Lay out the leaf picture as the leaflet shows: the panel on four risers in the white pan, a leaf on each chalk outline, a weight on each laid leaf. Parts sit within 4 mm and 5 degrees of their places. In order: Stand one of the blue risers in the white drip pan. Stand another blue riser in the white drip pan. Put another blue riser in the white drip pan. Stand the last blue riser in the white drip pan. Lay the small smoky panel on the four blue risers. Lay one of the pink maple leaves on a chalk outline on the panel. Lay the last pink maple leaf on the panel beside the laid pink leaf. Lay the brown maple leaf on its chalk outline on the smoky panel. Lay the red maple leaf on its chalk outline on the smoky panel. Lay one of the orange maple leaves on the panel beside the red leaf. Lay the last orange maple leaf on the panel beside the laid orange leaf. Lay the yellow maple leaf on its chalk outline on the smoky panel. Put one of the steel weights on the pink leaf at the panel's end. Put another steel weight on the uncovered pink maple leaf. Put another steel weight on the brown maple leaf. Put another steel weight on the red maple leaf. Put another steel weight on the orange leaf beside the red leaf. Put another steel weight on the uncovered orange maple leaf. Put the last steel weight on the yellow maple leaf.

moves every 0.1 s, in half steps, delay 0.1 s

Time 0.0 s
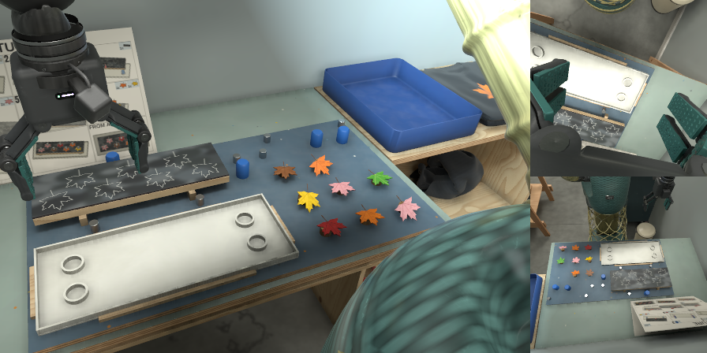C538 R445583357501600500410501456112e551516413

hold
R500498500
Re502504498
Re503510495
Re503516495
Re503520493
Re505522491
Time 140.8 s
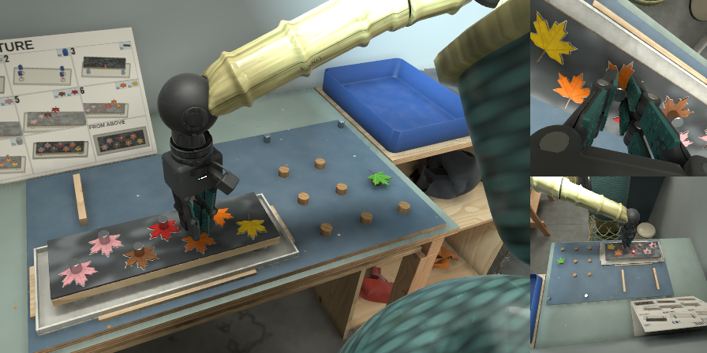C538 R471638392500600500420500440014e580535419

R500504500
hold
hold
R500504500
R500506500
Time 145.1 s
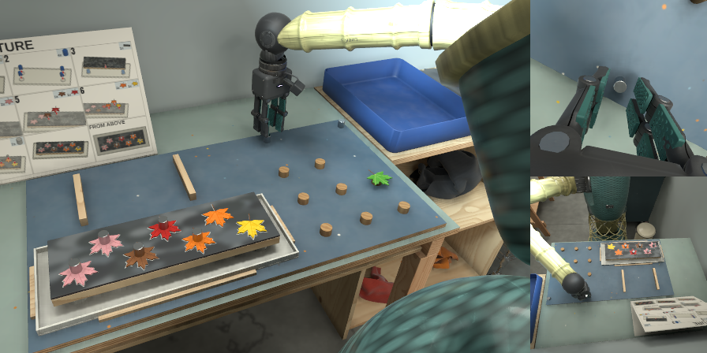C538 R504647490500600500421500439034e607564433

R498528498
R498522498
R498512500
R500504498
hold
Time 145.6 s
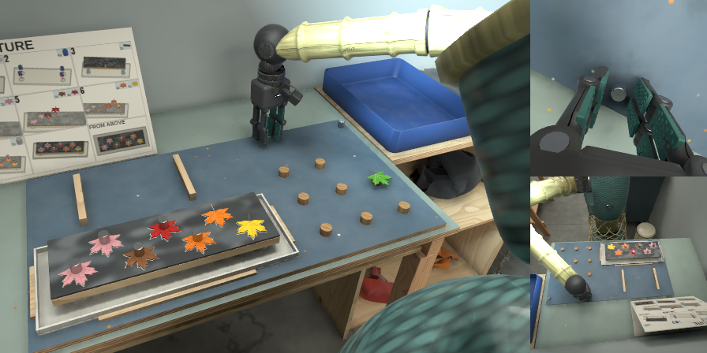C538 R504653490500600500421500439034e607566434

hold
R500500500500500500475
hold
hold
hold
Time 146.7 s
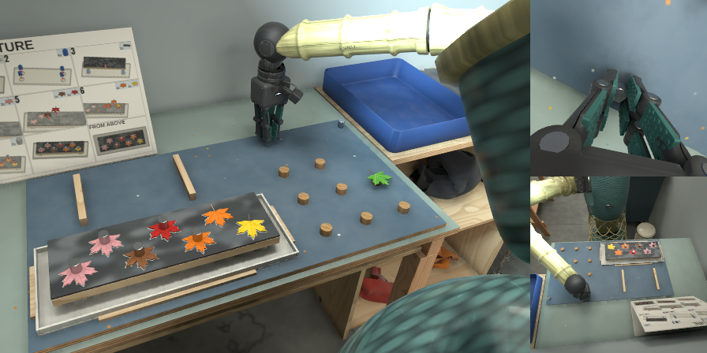C538 R504649489500600500421500439014e608563433

R475470421
R471480409
R470488403
R470486403
R470486403e486468488
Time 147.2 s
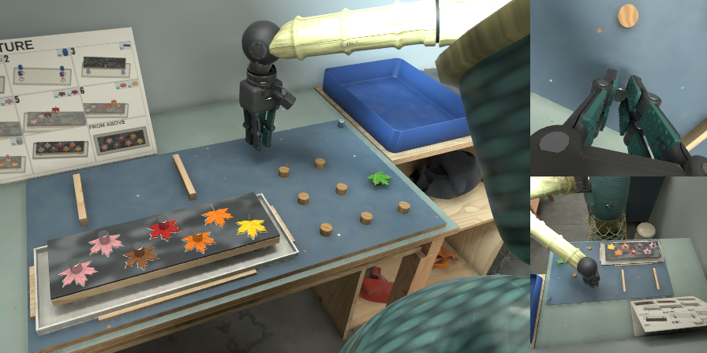C538 R496643465500600501421501439014e608556430

R468486404
R468486404
R470486403
R470486403
R470486403
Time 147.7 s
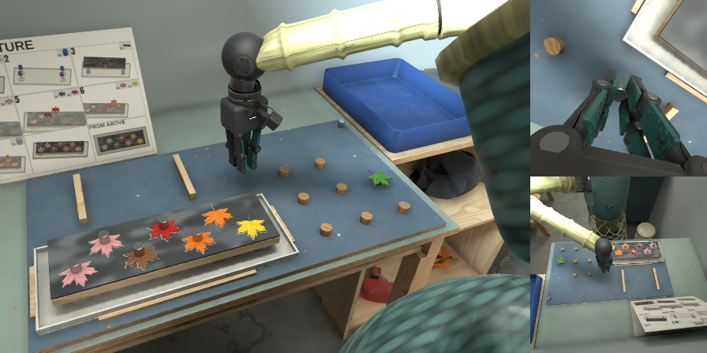C538 R488639439500600501421501439014e602547426

R470486405
R470486405
R471488409
R474492419
R484504448
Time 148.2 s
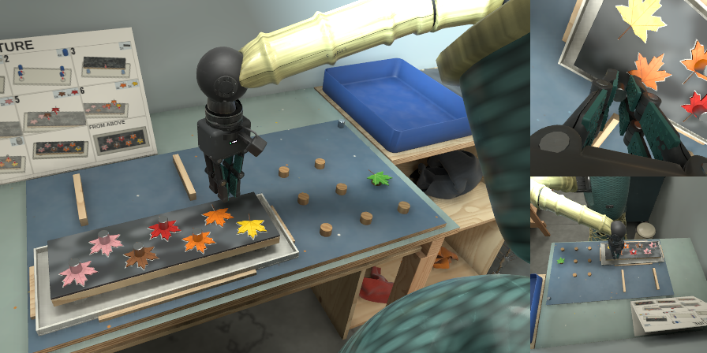C538 R480636413500600501421501439014e593540422

R493516477e484498498
R497514494e492502501
R498504498498500500500e498502500
hold
hold
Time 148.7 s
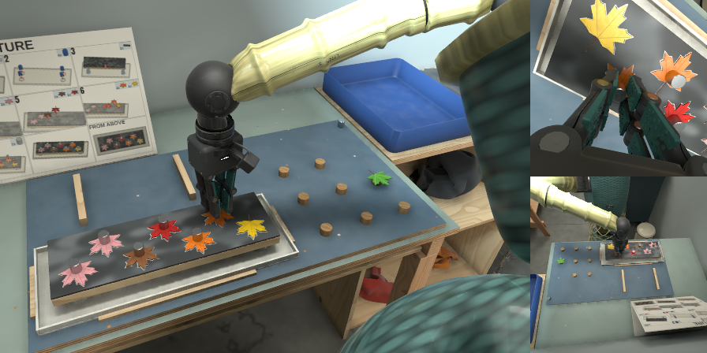C538 R478638408500600500421500439014e591540422

R500504502
R500508502500498500500
R500508500
R500506500500500500514
hold
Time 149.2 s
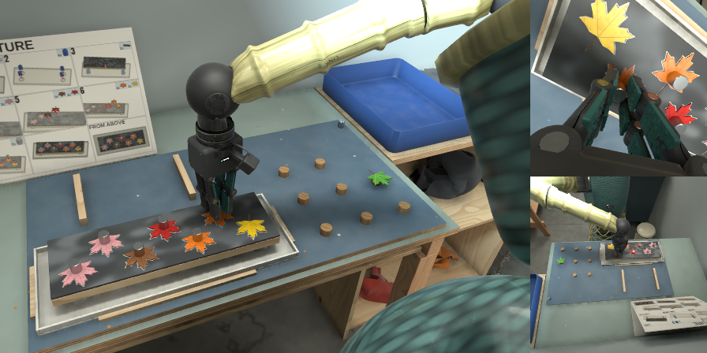C538 R479640408500600500421500438014e591540423

hold
hold
hold
hold
R500486500
R505470505
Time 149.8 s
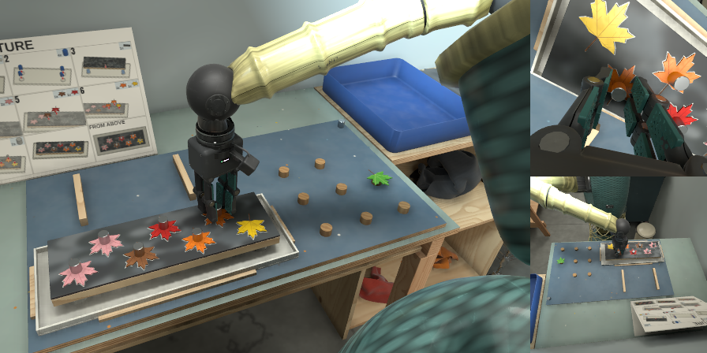C538 R479639409500600500421500439028e591540422

R520460525
R538462551500500500506
R553480571
R560500580
R562510584
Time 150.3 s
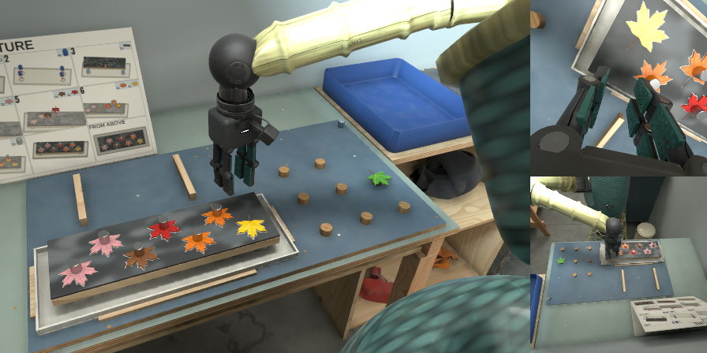C538 R490632423500600499421499439034e606543423

R563512586
R563512586e557522502
R563512586
R562508584
R562510584
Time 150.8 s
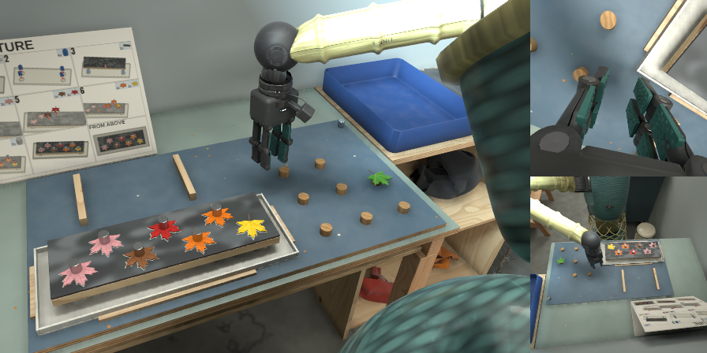C538 R508635447500600499421499438034e623551424

R561510586
R563510586
R562510584
R562510584504500499500
R562510584
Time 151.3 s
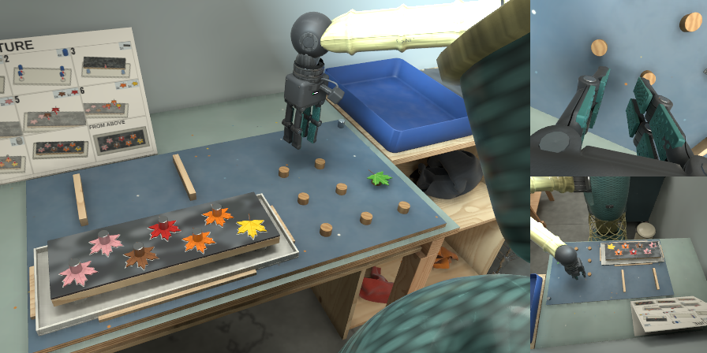C538 R525638471500600499421499439034e634558424

R562510584
R561510586
R561510586
R562510584
R562508584502502498500
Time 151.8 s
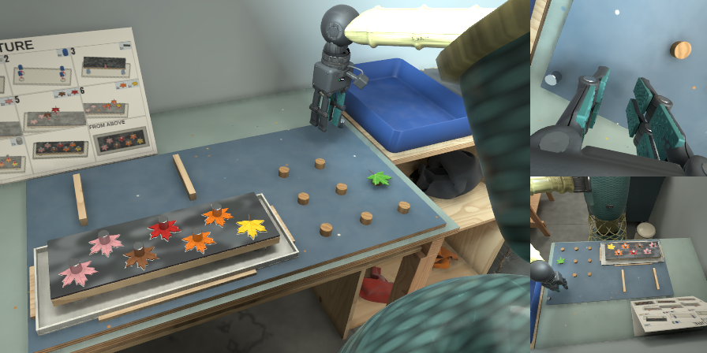C538 R543641495500600499421499439034e639565425

R558508581
R551510574
R533516550
R515520522
R503514506
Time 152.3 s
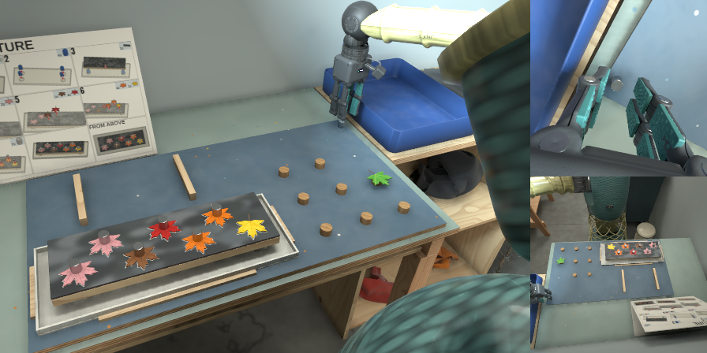C538 R555646511500600499421500439034e639570427

R498502500
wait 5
R498498498
hold
hold
R500498498
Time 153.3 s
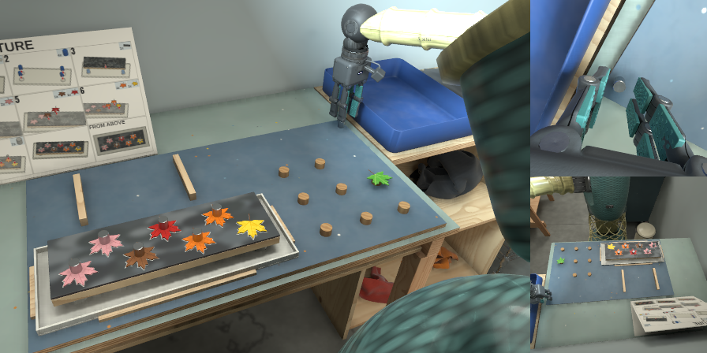C538 R555646511500600500421500439034e639570427

hold
R500502498
R498510498
R498520498500500502500
R500528500
R500526500
R498518498
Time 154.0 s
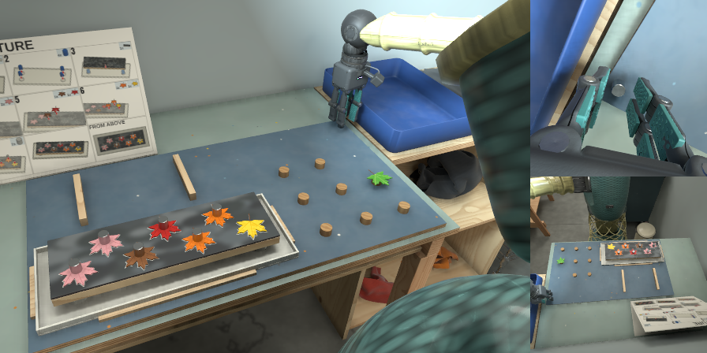C538 R555651511500600500421500439034e639572427

R498508498
hold
hold
R500498498500500500475
hold
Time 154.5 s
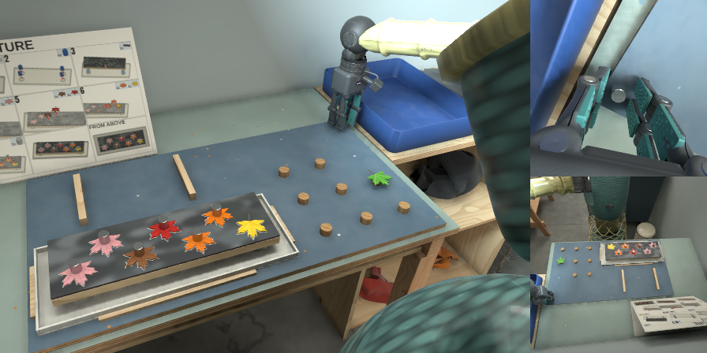C538 R555653511500600500421500439034e639572427

hold
hold
hold
hold
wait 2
R497488496
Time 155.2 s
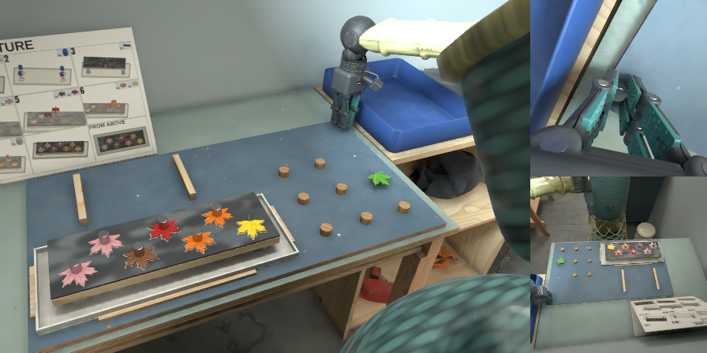C538 R555653511500600500421500439014e639572427

R492476489
R479472463
R464478434
R454484418
R449486410
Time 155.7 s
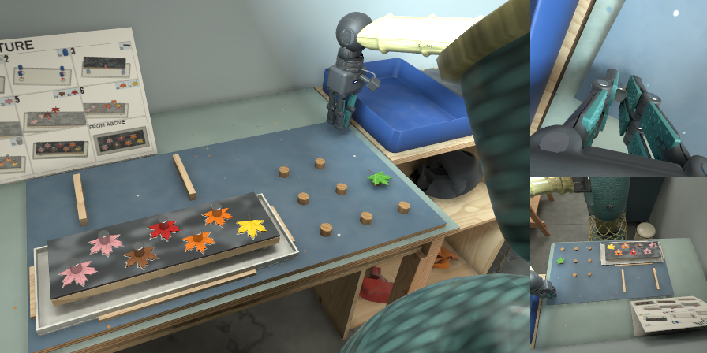C538 R548647498500600501421500439014e642568425

R449488408
R451488408
R451488408
R449488408
R447488409
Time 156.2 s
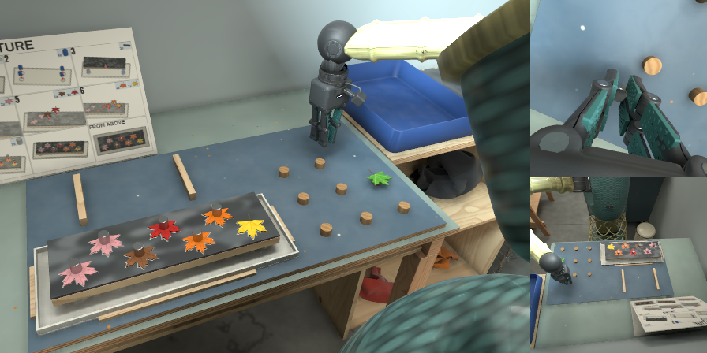C538 R534644473500600501421501439014e641562423

R449488410
R449488410
R449488408e471470498
R449488408e467468499
R449488408498498500500e465472499
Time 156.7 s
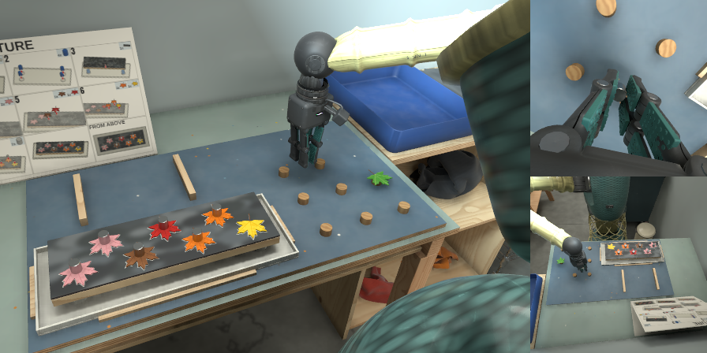C538 R520641449500600501421501439014e634555422

R451490410e462474499
R451490410
R449486408
R449488408498500500500
R449488410
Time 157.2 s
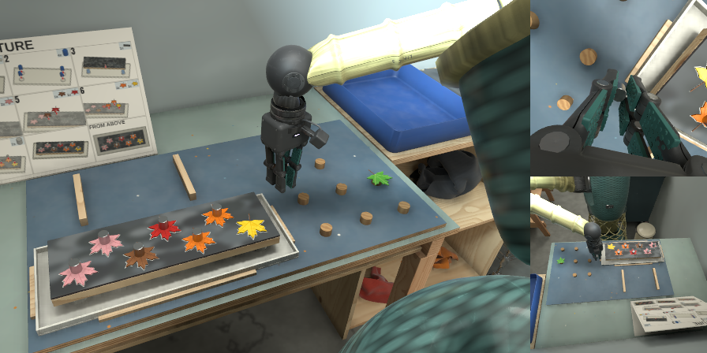C538 R507638424500600501421501439014e622546422

R449490410
R451490414
R457492425498500500500
R473504449
R486516476
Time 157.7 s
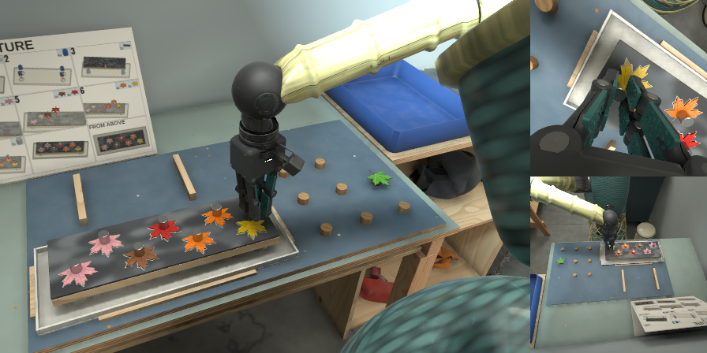C538 R495637403501600501421501439014e607539421

R495514493
hold
hold
R500502498
R500506498498500500500
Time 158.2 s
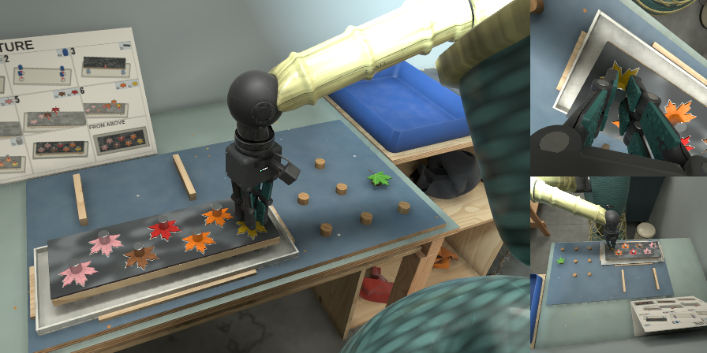C538 R495639402500600500421500439014e606540421

R500506498
R500504500500502500514
hold
hold
hold
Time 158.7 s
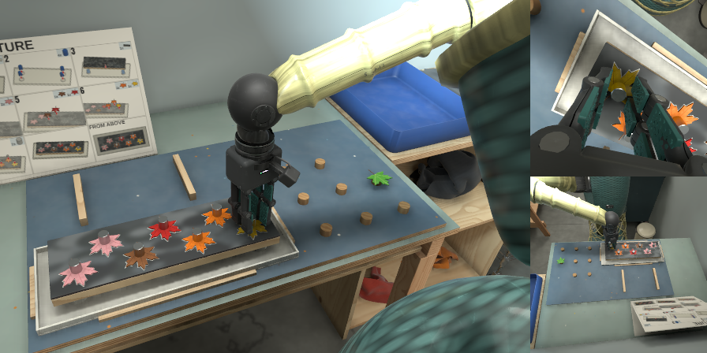C538 R495640402500600500421500439028e606541422

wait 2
R500488498
R498474498
R495452493500502500500
R492436483500504500540
R483428464500510500540
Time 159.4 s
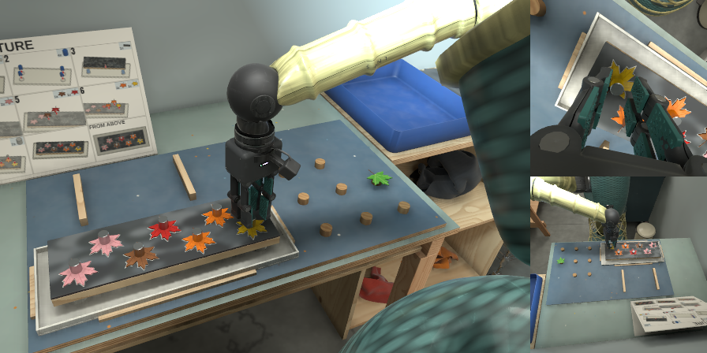C538 R494632401500600500420500440028e608537419

R476432447500516500540e477446465
R471436437500520500540
R470440434500522498528
R473448439500520498500
R476454447498516500500
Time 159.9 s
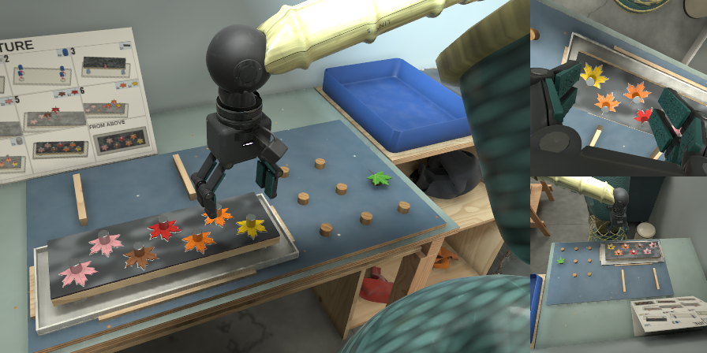C538 R487614385500600500411500454100e599522409

R482466462498512500500
R489480479500508500500
R495492491
hold
hold
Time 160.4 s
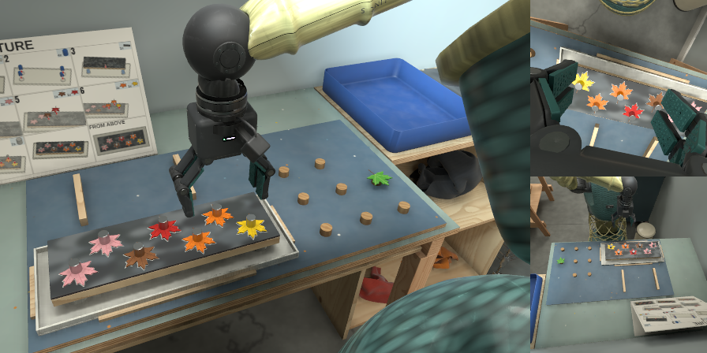C538 R484607378500600501408501462100e597518405

hold
hold
hold
hold
hold
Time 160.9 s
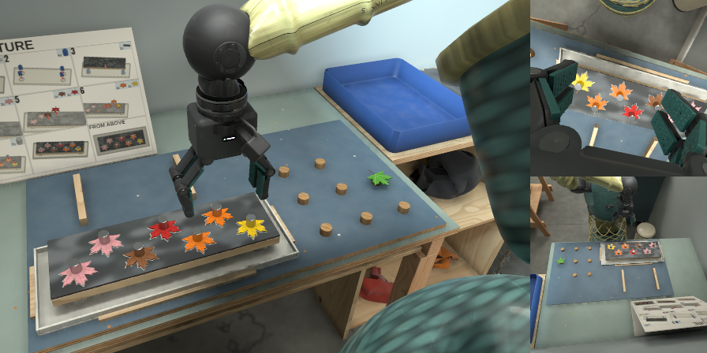C538 R484607378500600500408500462100e597518405

hold
R500500500
hold
hold
hold
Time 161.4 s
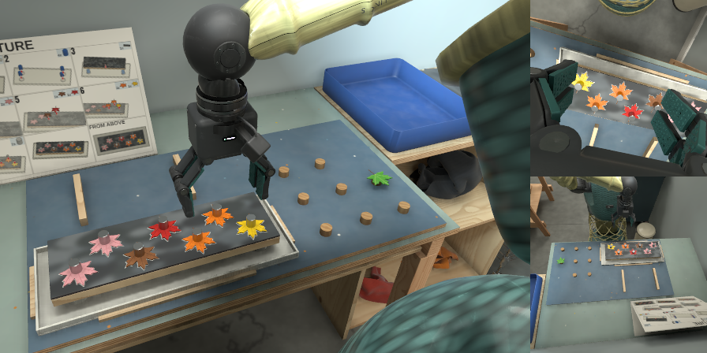C538 R484607378500600500408500462100e597518405

done
